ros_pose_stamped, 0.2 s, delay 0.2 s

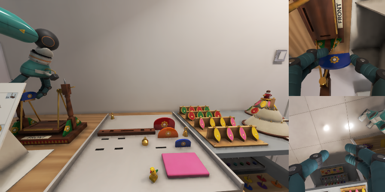R 363 -407 328, 1 1 -100, -65 76 0, 29, tips 0 -24 145, 12 23 146, -12 23 147. L 107 675 208, -34 29 -90, -76 -65 8, 46, tips 0 32 145, 12 -23 145, -12 -39 147. Base. Head 46 11. Camera 173 67 284, 68 70 -20, 72 -70 0
right_pose: {position: {x: 0.3629, y: -0.4070, z: 0.3278}, orientation: {x: -0.345, y: 0.938, z: 0.003, w: 0.008}}
right_gripper: {position: 0.0294}
right_thumb: {thumb_x: 0.0000, thumb_y: -0.0237, thumb_z: 0.1453}
right_index: {index_x: 0.0115, index_y: 0.0227, index_z: 0.1463}
right_middle: {middle_x: -0.0115, middle_y: 0.0229, middle_z: 0.1467}
left_pose: {position: {x: 0.1065, y: 0.6747, z: 0.2082}, orientation: {x: -0.881, y: 0.413, z: 0.220, w: 0.060}}
left_gripper: {position: 0.0458}
left_thumb: {thumb_x: 0.0000, thumb_y: 0.0322, thumb_z: 0.1453}
left_index: {index_x: 0.0115, index_y: -0.0227, index_z: 0.1447}
left_middle: {middle_x: -0.0115, middle_y: -0.0387, middle_z: 0.1469}
base: {forward: 0.0000, left: 0.0000, turn_left: 0.000}
head: {pan: 0.798, tilt: 0.200}

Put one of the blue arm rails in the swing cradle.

right_pose: {position: {x: 0.3625, y: -0.4069, z: 0.3274}, orientation: {x: -0.345, y: 0.938, z: 0.004, w: 0.008}}
right_gripper: {position: 0.0298}
right_thumb: {thumb_x: 0.0000, thumb_y: -0.0239, thumb_z: 0.1456}
right_index: {index_x: 0.0115, index_y: 0.0230, index_z: 0.1464}
right_middle: {middle_x: -0.0115, middle_y: 0.0233, middle_z: 0.1468}
left_pose: {position: {x: 0.1003, y: 0.6784, z: 0.1876}, orientation: {x: -0.881, y: 0.415, z: 0.217, w: 0.068}}
left_gripper: {position: 0.0306}
left_thumb: {thumb_x: 0.0000, thumb_y: 0.0230, thumb_z: 0.1432}
left_index: {index_x: 0.0115, index_y: -0.0224, index_z: 0.1444}
left_middle: {middle_x: -0.0115, middle_y: -0.0227, middle_z: 0.1449}
head: {pan: 0.796, tilt: 0.200}
